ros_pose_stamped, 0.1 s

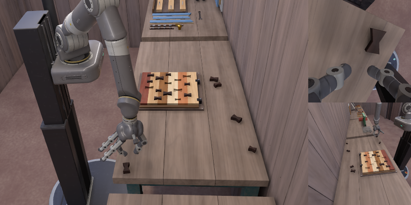R 290 -300 58, -7 -2 -100, -96 -25 8, 28, tips 0 -27 176, 30 125 157, 0 24 178, -30 125 157. Base. Camera 419 -1309 1077, -1 80 -60, 100 -2 -4
pose: {position: {x: 0.2904, y: -0.3001, z: 0.0582}, orientation: {x: 0.791, y: -0.610, z: -0.024, w: 0.029}}
gripper: {position: 0.0276}
thumb: {thumb_x: 0.0000, thumb_y: -0.0269, thumb_z: 0.1757}
index: {index_x: 0.0303, index_y: 0.1248, index_z: 0.1569}
middle: {middle_x: 0.0000, middle_y: 0.0240, middle_z: 0.1781}
ring: {ring_x: -0.0303, ring_y: 0.1249, ring_z: 0.1569}
base: {forward: 0.0000, left: 0.0000, turn_left: 0.000}

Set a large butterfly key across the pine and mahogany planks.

pose: {position: {x: 0.2767, y: -0.3436, z: 0.0561}, orientation: {x: 0.750, y: -0.661, z: -0.022, w: 0.029}}
gripper: {position: 0.0273}
thumb: {thumb_x: 0.0000, thumb_y: -0.0273, thumb_z: 0.1756}
index: {index_x: 0.0303, index_y: 0.1249, index_z: 0.1566}
middle: {middle_x: 0.0000, middle_y: 0.0246, middle_z: 0.1781}
ring: {ring_x: -0.0303, ring_y: 0.1248, ring_z: 0.1569}
base: {forward: -0.0001, left: 0.0000, turn_left: 0.000}
